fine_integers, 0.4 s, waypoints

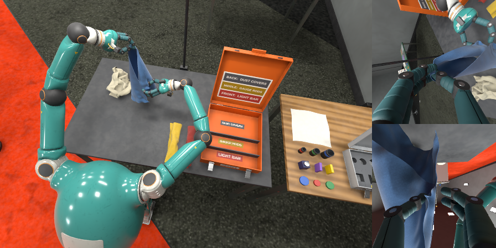R 595 -75 254, -5 94 -34, -100 -5 0, 27, tips 0 -22 145, 12 21 146, -12 22 146. L 636 -28 499, 58 -52 -63, -47 41 -78, 0, tips 0 1 145, 12 -2 146, -12 -6 147. Base. Camera -39 -367 1124, 46 3 -89, 17 -99 5
59540,-7525,25429,-15046,14310,10523,2677,0,-2214,14527,1152,2143,14644,-1152,2202,14632,63586,-2785,49852,-10546,23269,-11215,0,0,130,14498,1151,-195,14564,-1151,-551,14704,0,0,0

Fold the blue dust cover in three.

59529,-7566,25469,-15034,14307,10510,1288,0,-1467,14528,1152,1338,14648,-1151,1566,14633,63557,-2798,49885,-10528,23268,-11214,59,0,-2701,12513,1152,1827,13369,-1152,1806,13388,0,-14,-1
